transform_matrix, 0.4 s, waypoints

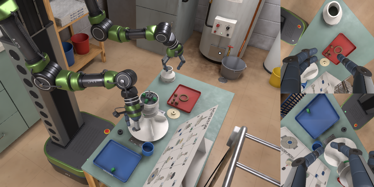R 540 -161 921, -5 0 -100, -77 64 4, 59, tips 0 -16 145, 12 17 147, -12 104 128. L 579 278 943, 0 0 -100, 88 48 0, 51, tips 0 34 146, 12 -33 146, -12 -33 146. Base. Camera 814 -680 1722, -29 64 -71, 91 41 0
right matrix: -0.636 -0.770 -0.054 0.540 -0.771 0.637 0.005 -0.161 0.031 0.045 -0.999 0.921; gripper: 0.059; thumb: 0.000 -0.016 0.145; index: 0.012 0.017 0.147; middle: -0.012 0.104 0.128
left matrix: -0.479 0.878 -0.002 0.579 0.878 0.479 -0.001 0.278 0.000 -0.002 -1.000 0.943; gripper: 0.051; thumb: 0.000 0.034 0.146; index: 0.012 -0.033 0.146; middle: -0.012 -0.033 0.146
base: 0.000 0.000 0.000

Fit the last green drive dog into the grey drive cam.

right matrix: -0.702 -0.712 -0.002 0.516 -0.712 0.702 0.001 -0.307 0.000 0.002 -1.000 0.806; middle: -0.012 0.103 0.128
left matrix: -0.479 0.878 -0.002 0.579 0.878 0.479 0.000 0.278 0.001 -0.002 -1.000 0.943
